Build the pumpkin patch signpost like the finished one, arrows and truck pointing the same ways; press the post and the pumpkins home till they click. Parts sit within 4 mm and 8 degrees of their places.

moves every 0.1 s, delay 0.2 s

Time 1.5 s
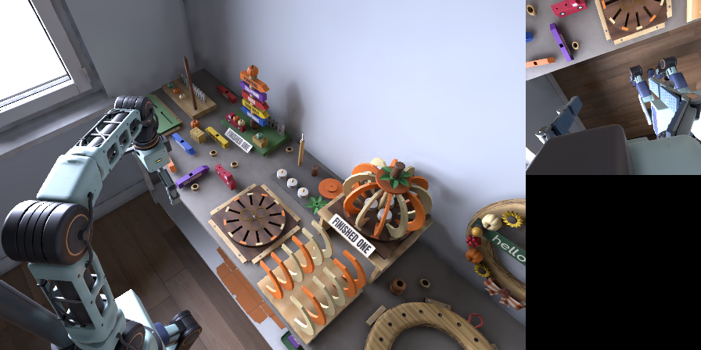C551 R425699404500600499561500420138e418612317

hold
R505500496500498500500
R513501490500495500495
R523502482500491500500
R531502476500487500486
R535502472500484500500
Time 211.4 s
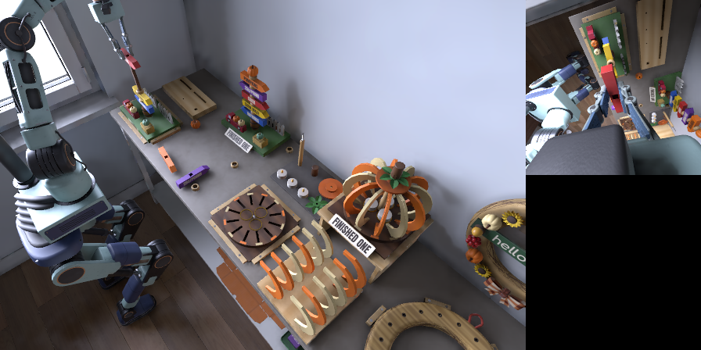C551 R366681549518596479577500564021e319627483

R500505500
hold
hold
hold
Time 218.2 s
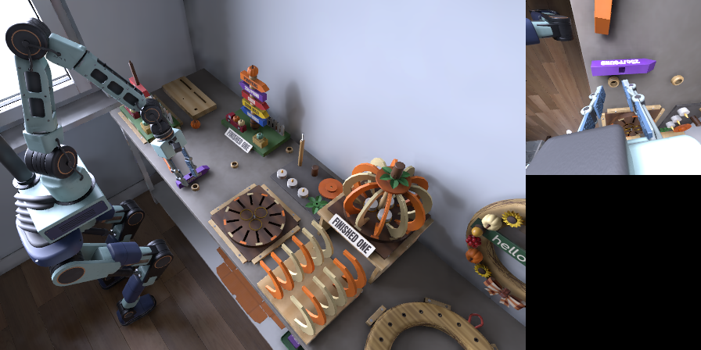C551 R428746450528594481557500582041e348616460

R507519496
R504517498
R502513499
R501508500
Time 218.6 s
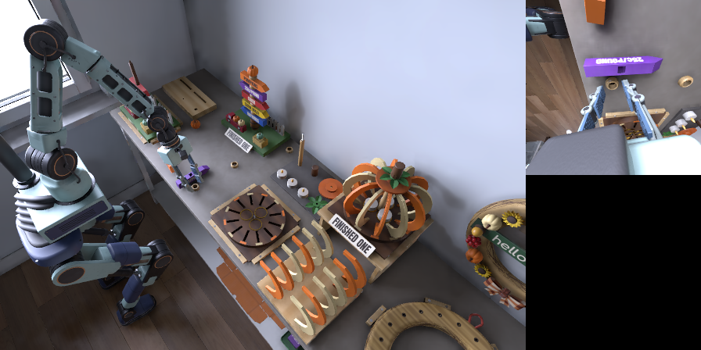C551 R432753448528594480558500582041e356619464

hold
R500502500500500500475
hold
hold
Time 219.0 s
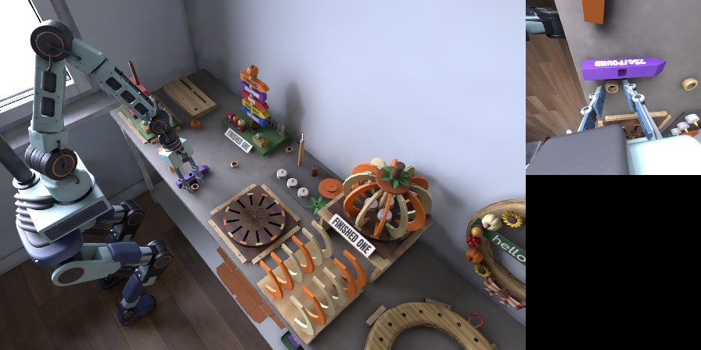C551 R432756448528594480557500582041e358620466

hold
hold
hold
hold
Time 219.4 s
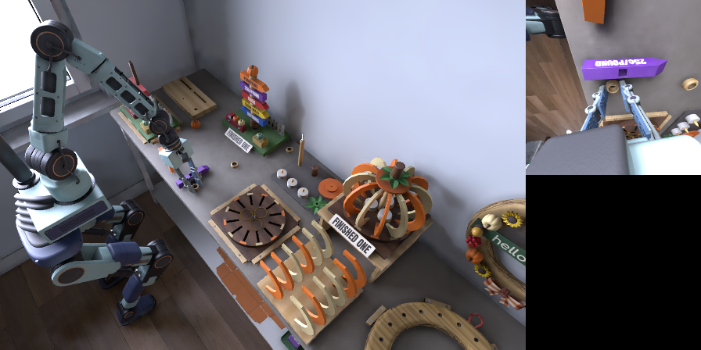C551 R432756448528594480557501582028e358620466

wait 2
Re503498494
Re504497489
Re504497488
R501497501e501495486
R500486501e492491483
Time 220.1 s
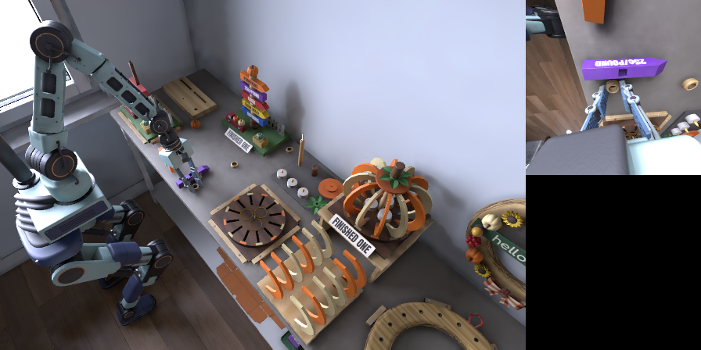C551 R432756448528594480557501582028e359620464

R497473504
R492462512
R487458519
R483458524
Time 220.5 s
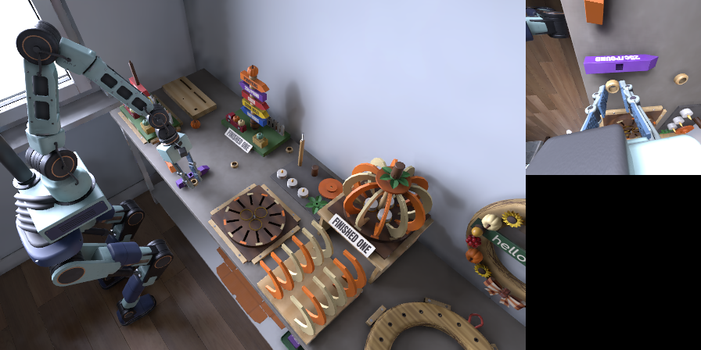C551 R431747449528594481557500582028e355616457

R481458528
R480460530
R479462532
R478465534
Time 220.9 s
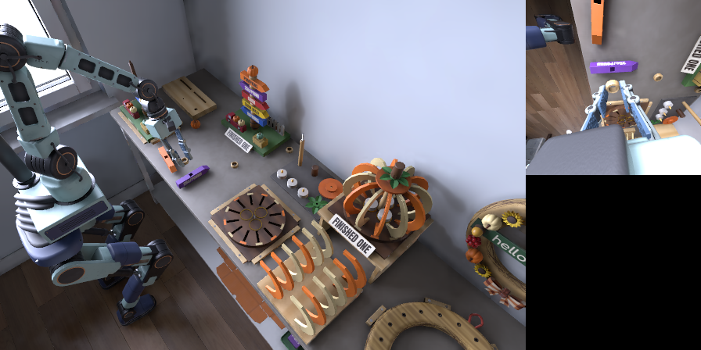C551 R424729461528594481557500582028e342611442

R476468536
R475470538
R475472539
R474474540
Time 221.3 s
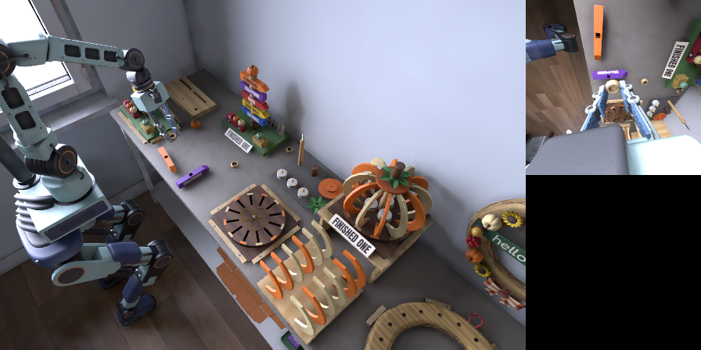C551 R414713476528594480558500582028e338609433

R474475540
R474476541
R474478541
R473479542
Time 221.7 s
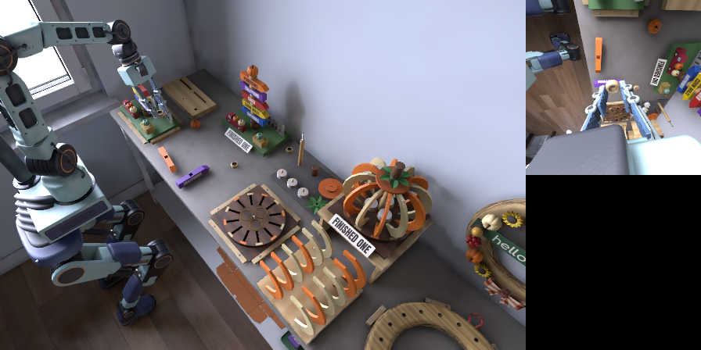C551 R402702494528594480558500582028e337609435

R473479541500500501500
R473479541
R473479542
R473479542
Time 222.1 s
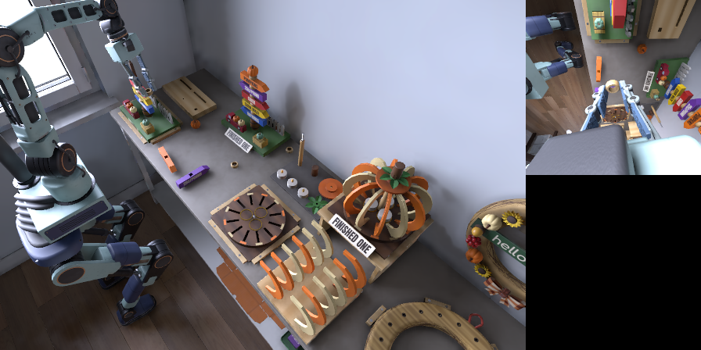C551 R390692512528594480558500582028e336610444

R474480542
R474480542e492511535
R474482540
R475486539
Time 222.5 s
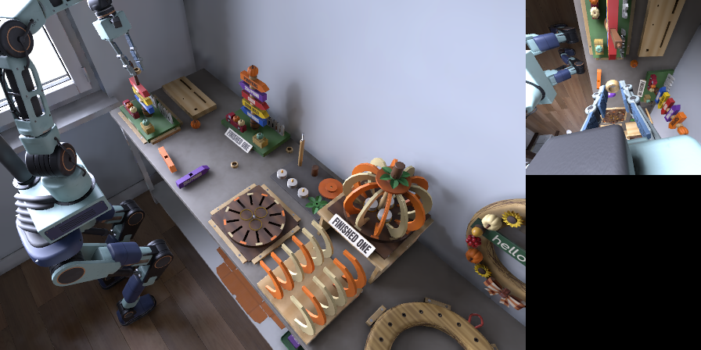C551 R378683531527594480558501582028e335613457

R483496529500500500500
R492509515
R498515503
R500511499
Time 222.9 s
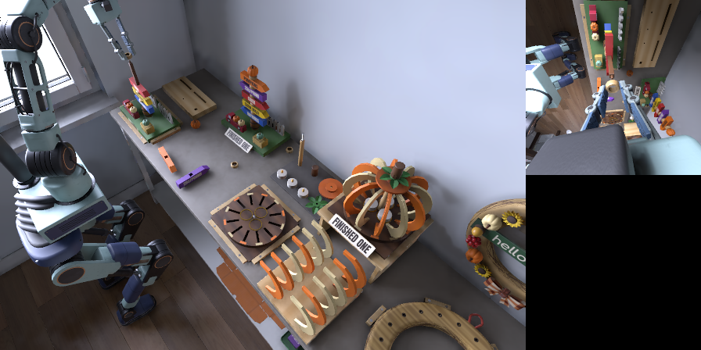C551 R369679545528594480558501582028e332619472

R501506500
R501504500
R501505500
R500505500
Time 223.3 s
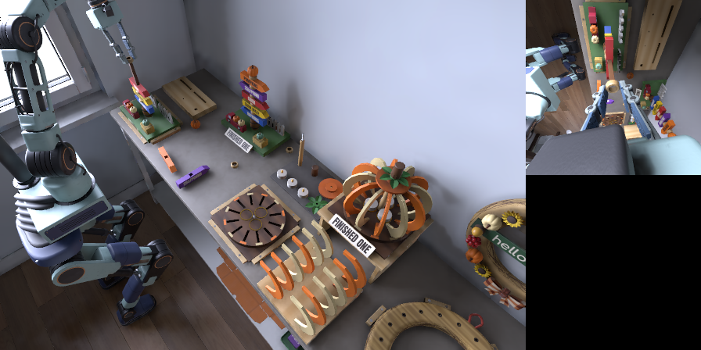C551 R369683545528594480558500582028e331619472

R500504500
hold
hold
R500509500
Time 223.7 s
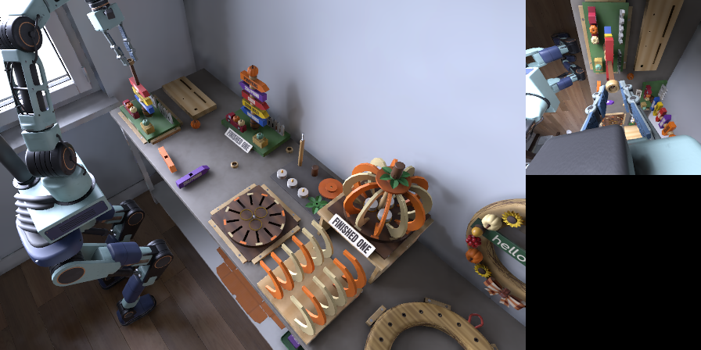C551 R369685545527594480558501582028e331619472

R500521500
R500532500
R499538501
R499539501
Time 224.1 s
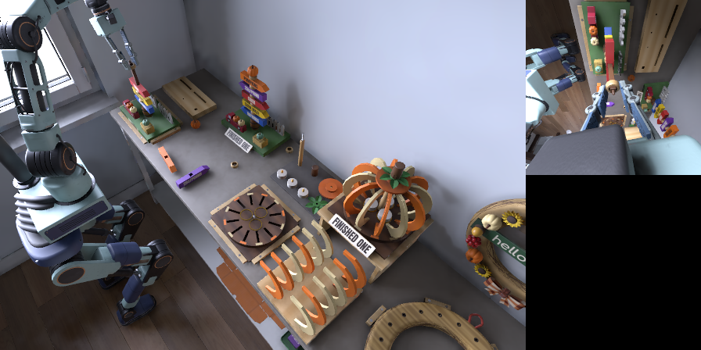C551 R369691545528594480558501582028e331619472

R500533500
R500523500
R500515500
R500507500
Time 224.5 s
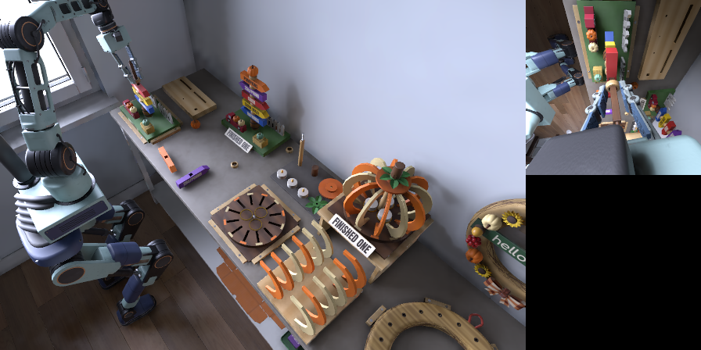C551 R369707545528594480558501582028e331621475

R500502500
hold
hold
R500501500500500500510
hold
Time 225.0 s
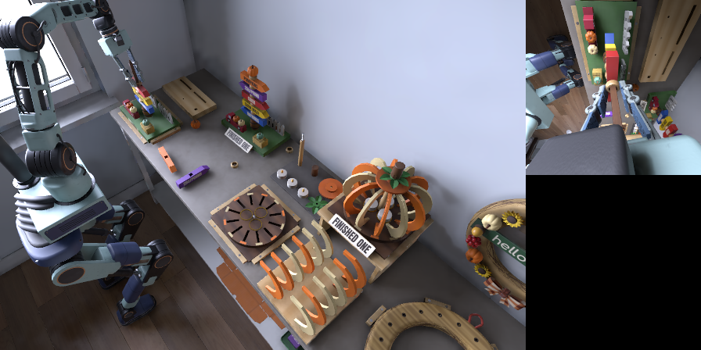C551 R369710545528594480558500582028e331621475

hold
hold
hold
hold
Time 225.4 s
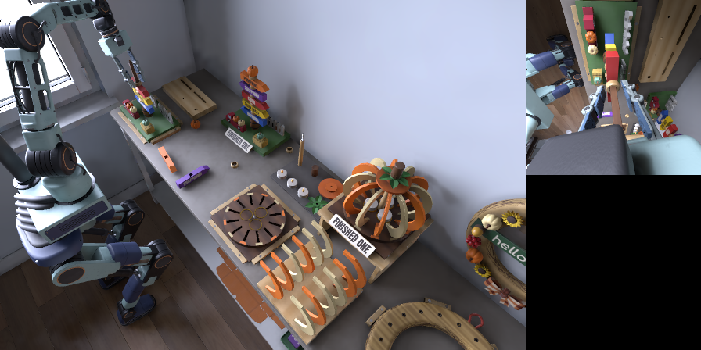C551 R369710545528594480558500582038e331621475

R497490502
R494479504
R494469504500501500500
R497466501501504500500
R510480492504510500500e500494490
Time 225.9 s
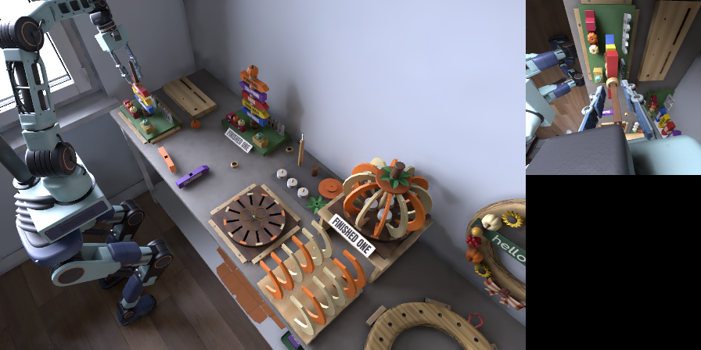C551 R367704546528594480558500582038e331621475

R525500481506515500500
R532511476506517500500
R532513475506517500500
R531513475506517499500
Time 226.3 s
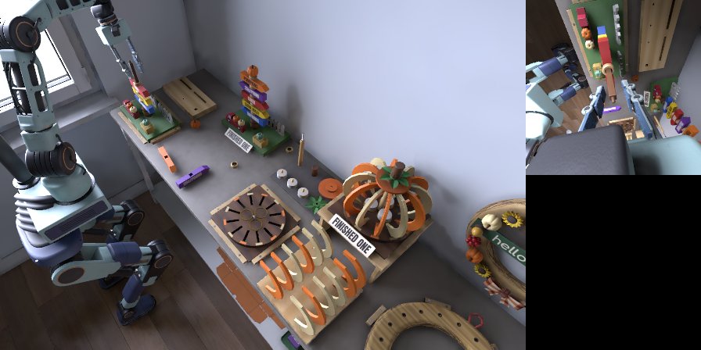C551 R374698541525595482571495571038e332618471

R532512475506517499497
R531512476506517500500
R530514475505517500500
R527514474505517500500
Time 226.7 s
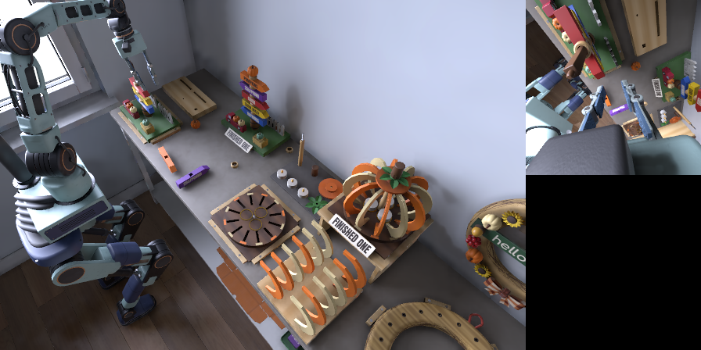C551 R387704530521597485586489549036e335615464

R525514474505517500500
R524515472505517500500
R523516471505517501500
R521517471504517501500
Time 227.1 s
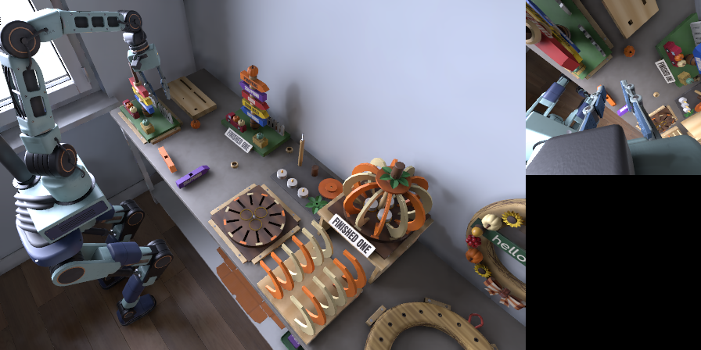C551 R400710519517598488596487524035e339614459

R521517470504517501500
R520518470504517501500
R519518469504517501500
R517518470504518501500
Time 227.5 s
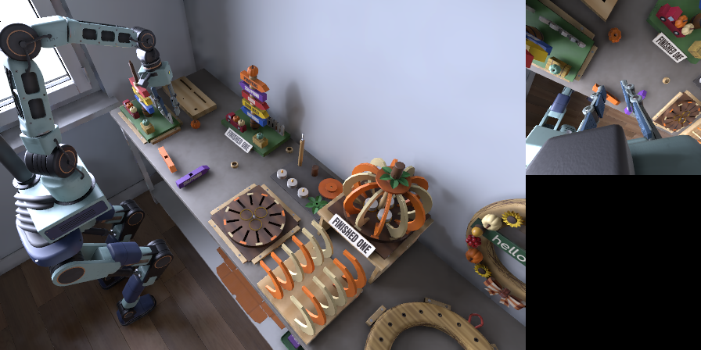C551 R409718506512599491599488497035e342613456

R516518469503517501500e505502502
R517519468503517501500
R516520468503517501500
R515520466503518502500
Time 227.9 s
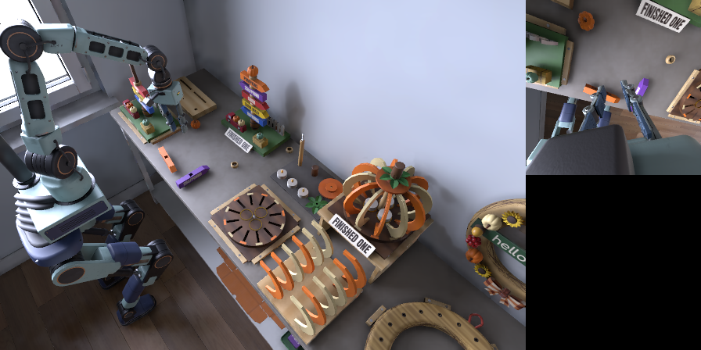C551 R417726492508599494595490471035e344613455

R514520468503517502500
R514520468503517502500
R514521467502518502500
R513519469502517502500
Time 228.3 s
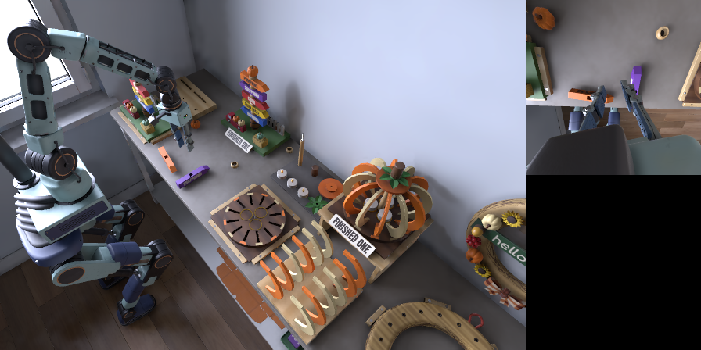C551 R423735477504600497584495446035e350615457

R511517472502515501500
R508513478501511501500
R505509485500507501500
R503504494500503500500
